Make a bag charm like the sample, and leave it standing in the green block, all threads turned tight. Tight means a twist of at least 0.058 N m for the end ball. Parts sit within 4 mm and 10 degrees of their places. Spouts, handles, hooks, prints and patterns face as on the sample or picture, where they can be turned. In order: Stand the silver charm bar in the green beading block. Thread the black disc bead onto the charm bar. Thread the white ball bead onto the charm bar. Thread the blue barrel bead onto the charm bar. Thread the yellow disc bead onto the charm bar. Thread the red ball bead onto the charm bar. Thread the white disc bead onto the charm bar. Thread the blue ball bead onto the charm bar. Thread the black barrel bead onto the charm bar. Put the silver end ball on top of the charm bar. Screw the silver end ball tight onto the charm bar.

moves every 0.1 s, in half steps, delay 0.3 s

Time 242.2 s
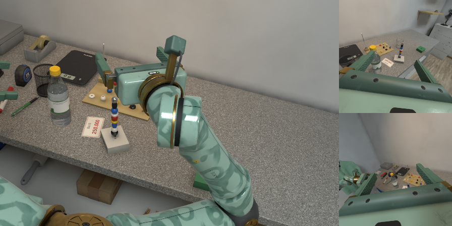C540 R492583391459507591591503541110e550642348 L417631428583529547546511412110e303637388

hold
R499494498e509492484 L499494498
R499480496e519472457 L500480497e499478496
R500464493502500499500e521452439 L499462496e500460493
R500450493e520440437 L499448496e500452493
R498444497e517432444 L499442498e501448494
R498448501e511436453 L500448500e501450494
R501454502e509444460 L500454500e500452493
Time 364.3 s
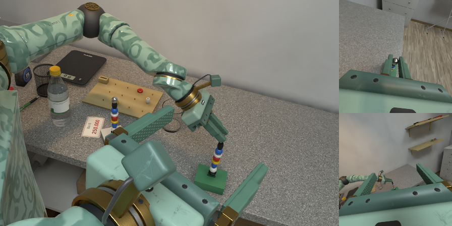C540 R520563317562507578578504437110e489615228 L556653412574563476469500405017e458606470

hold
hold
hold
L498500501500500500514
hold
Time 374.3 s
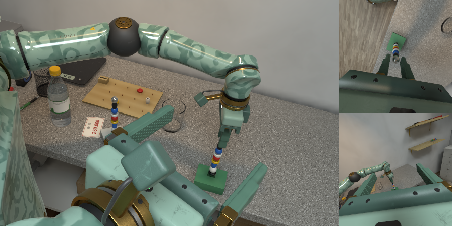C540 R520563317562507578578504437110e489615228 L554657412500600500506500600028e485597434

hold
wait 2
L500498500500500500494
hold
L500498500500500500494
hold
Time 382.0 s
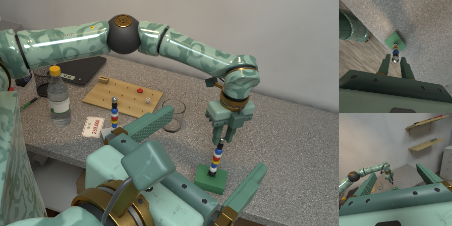C540 R520563317562507578578504437110e489615228 L554657412501600500589499545028e485596434

L500498500501394502500
L500500500500418500500
L500500500500460500500
L498498501500490500500
hold
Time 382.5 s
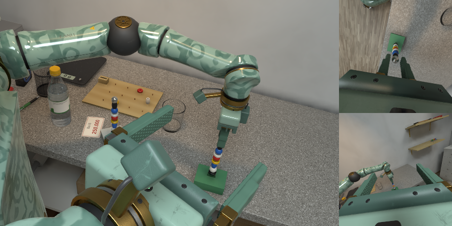C540 R520563317562507578578504437110e489615228 L554657412500600500515500599028e485597434

hold
L500500500500500500500
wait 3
L497498500500500500494
hold
L500498500500500500494
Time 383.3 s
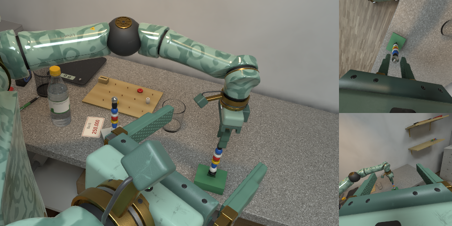C540 R520563317562507578578504437110e489615228 L554657412500600500505500600028e485597434

hold
L500500500500500500494
hold
L498500501499524498494
L498500501499564498500
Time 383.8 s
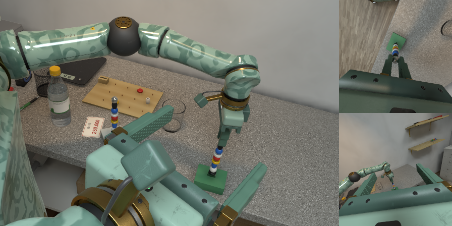C540 R520563317562507578578504437110e489615228 L554657412500600500505500600017e485597434

L500500500500594500500
L499500498500604500500
L499500498502606499500
L500500500499606498500
L500500500499606498500
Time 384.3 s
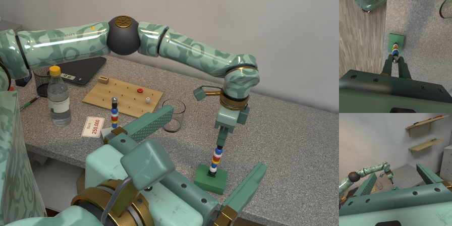C540 R520563317562507578578504437110e489615228 L554657412500600500544500590017e485597434

L500500500499606498500
L500500500502604499500
L500500500500606497500
L500500500499604498500
L500500500499604498500
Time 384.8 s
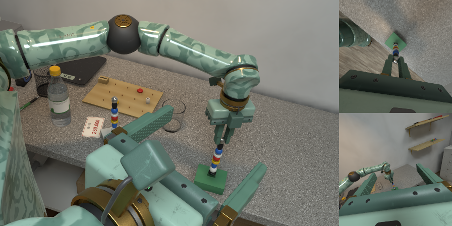C540 R520563317562507578578504437110e489615228 L554657412500600500599500514017e485596434

L500500500500606497500
L500500500500606497500
L500500500499606498500
L500500500500606500500
L500500500500604500500
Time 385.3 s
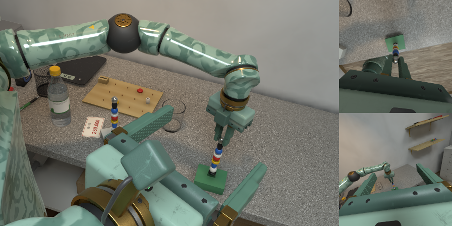C540 R520563317562507578578504437110e489615228 L554657412500600500567500426017e485595433

L500500500499604498500
L500500500499606498500
L500500500499606498500
L500500500499604498500
L500500500499604498500
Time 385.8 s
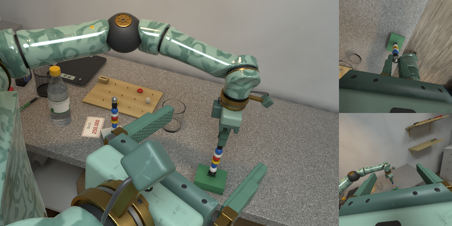C540 R520563317562507578578504437110e489615228 L554657412500600500476500403017e485594433

L500500500500604500500
L500500500502606499500
L498500501500604497500
L498500501499606498500
L500500500500604500500
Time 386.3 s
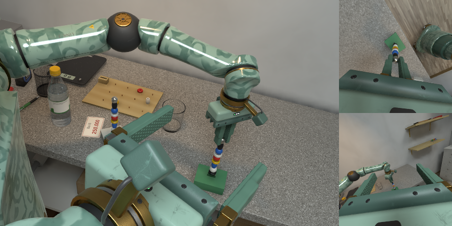C540 R520563317562507578578504437110e489615228 L554657412500600500406500466017e485594432

L500500500500606500500
L500500500499604498500
L500500500499604498500
L500500500499582498500
L500500500500542500500
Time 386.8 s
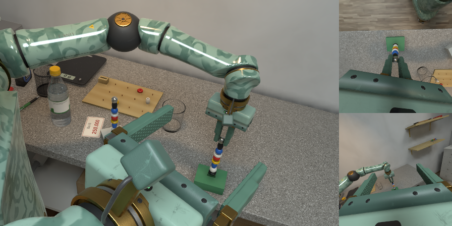C540 R520563317562507578578504437110e489615228 L554657412500600500420500560017e485593432

hold
hold
hold
L500500500499500498511
hold
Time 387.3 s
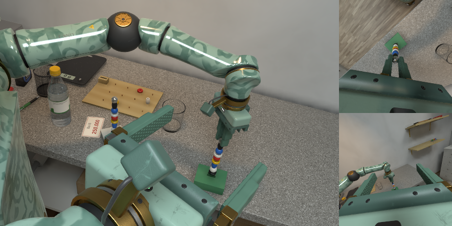C540 R520563317562507578578504437110e489615228 L554657412500600500465500594017e485593432

hold
hold
L498498501500476500500
L498498501501434502500
L500498500501406502500
L499500498500396500500
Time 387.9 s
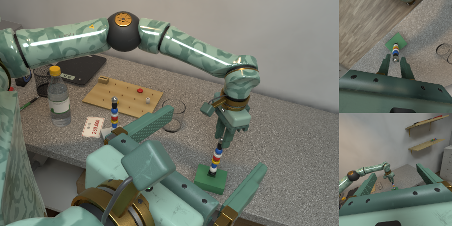C540 R520563317562507578578504437110e489615228 L555657412500600500465501593028e485593432

L499500498500396500500
L498498501500394500500
L500498500500396500500
L500498500500394500500
L499500498500396500500
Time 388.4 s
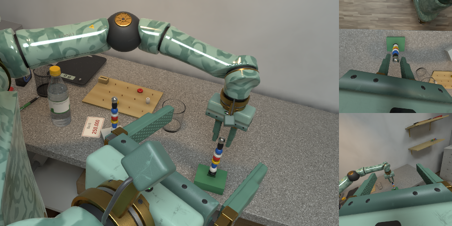C540 R520563317562507578578504437110e489615228 L555657412500600500408500539028e485594432

L498500501500396500500
L498500501500396503500
L498498501500396503500
L499498498500396500500
L499498498502394499500
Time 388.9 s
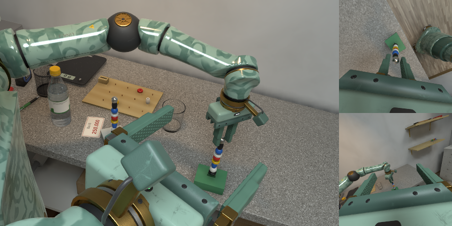C540 R520563317562507578578504437110e489615228 L555657412501600500416501446028e485594433

L500500500500394500500
L500500500500394500500
L500500500501396502500
L498500501501396502500
L497498500500394500500
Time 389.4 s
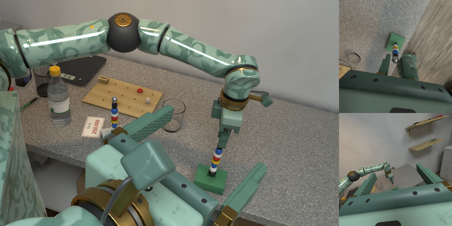C540 R520563317562507578578504437110e489615228 L555657412501600500498500400028e485594433

L498498501500396500500
L500498500498396501500
L499500498498394501500
L499500498501396502500
L498500501501394502500
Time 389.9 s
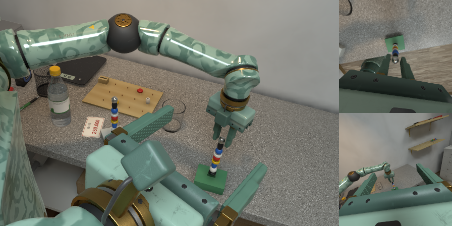C540 R520563317562507578578504437110e489615228 L555657412501600500582500442028e485595433

L500498500500396500500
L500498500500394500500
L498498501500394500500
L498500501500396500500
L498500501498396501500
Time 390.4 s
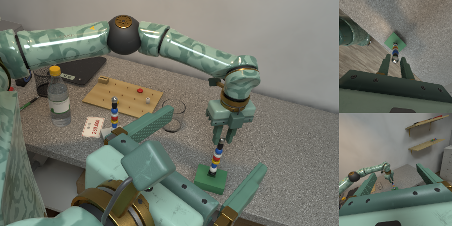C540 R520563317562507578578504437110e489615228 L555657412501600500594500535028e485596433

L499500498500396503500
L500500500501418502500
L500498500500460500500
hold
hold
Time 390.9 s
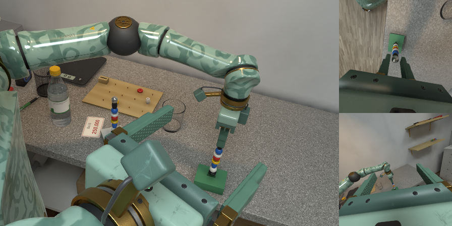C540 R520563317562507578578504437110e489615228 L555657412500600500523500597028e485597434

hold
hold
L497500500
L496500501501500502494
hold
L499500498500500500494
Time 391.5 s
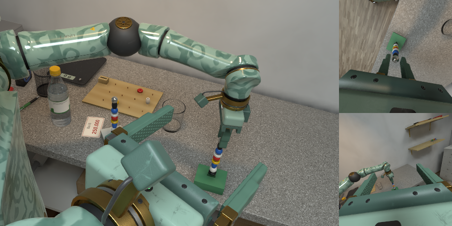C540 R520563317562507578578504437110e489615228 L555657412500600500505500600028e485597434

L499500498
L497500500500500500494
L498500501
L500500500500506500500
L500500500500542500500
L500500500500582500500
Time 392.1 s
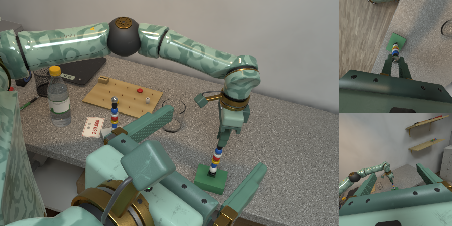C540 R520563317562507578578504437110e489615228 L554657412500600500505500600017e485597434

L498500501499602498500
L498500501499604498500
L500500500500606500500
L499500498500604500500
L499500498499606498500
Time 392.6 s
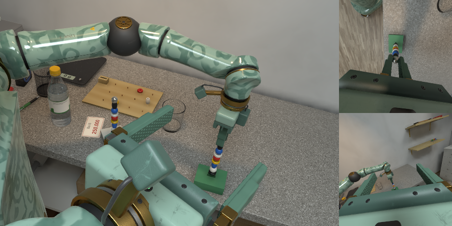C540 R520563317562507578578504437110e489615228 L554657412500600500553500585017e485597433

L498500501499606498500
L498500501500604500500
L500500500500604500500
L500500500500604500500
L500500500499606498500
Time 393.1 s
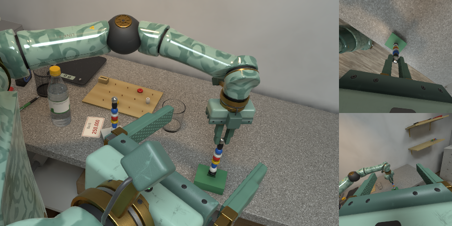C540 R520563317562507578578504437110e489615228 L554657412500600500600500503017e485596433

L500500500499606498500
L500500500499606498500
L500500500500606500500
L500500500500604500500
L500500500500606500500
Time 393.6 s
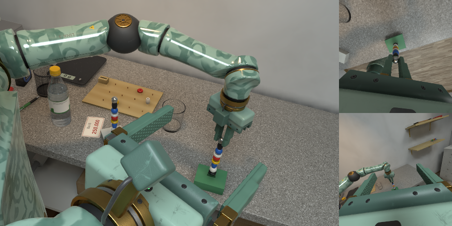C540 R520563317562507578578504437110e489615228 L554657412500600500559500420017e485595433

L498500501499604498500
L498500501497604500500
L500500500498604501500
L499500498500606500500
L499500498499604498500
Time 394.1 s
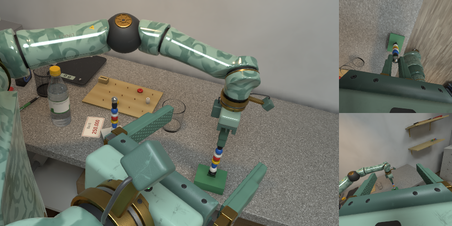C540 R520563317562507578578504437110e489615228 L554657412500600501466501406017e485594433

L498500501497604500500
L498500501498604501500
L500500500500606500500
L499500498500606500500
L500500500500604500500
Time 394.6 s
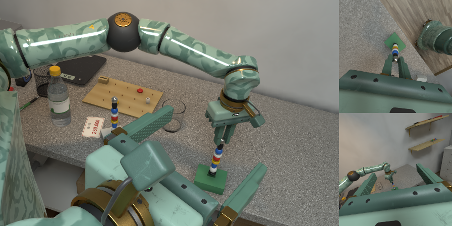C540 R520563317562507578578504437110e489615228 L554657412500600500403500475017e485594433

L498500501499604498500
L498500501499604498500
L500500500500598500500
L500500500500562500500
hold
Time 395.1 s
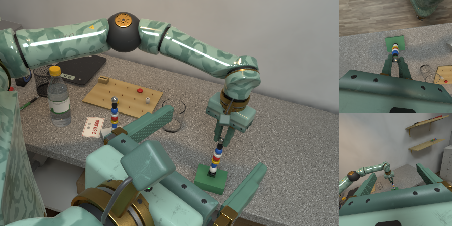C540 R520563317562507578578504437110e489615228 L554657412500600500425500567017e485593432

hold
hold
L500500500500500500511
hold
hold
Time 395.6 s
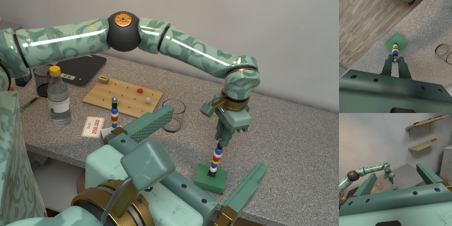C540 R520563317562507578578504437110e489615228 L554657412500600500463500593017e485593432

hold
L497498500500476500500
L499498498500434500500
L500498500500406500500
L500500500500398500500
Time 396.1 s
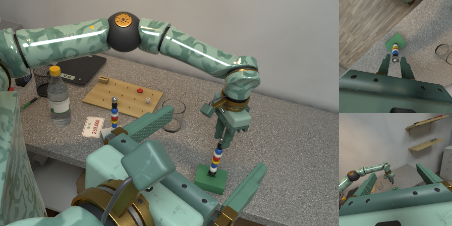C540 R520563317562507578578504437110e489615228 L554658412500600500462500592028e485593432

L498500501500396500500
L498500501500394500500
L500498500500394500500
L499498498501396502500
L499498498501396502500
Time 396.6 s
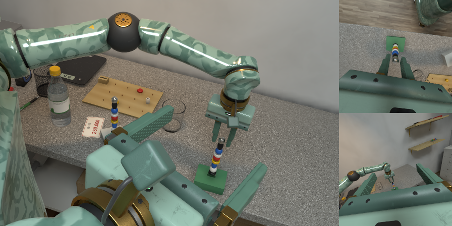C540 R520563317562507578578504437110e489615228 L554658412500600500404500529028e485594432

L500498500500394500500
L498500501502396499500
L498500501502394499500
L500498500500394500500
L500498500500394500500
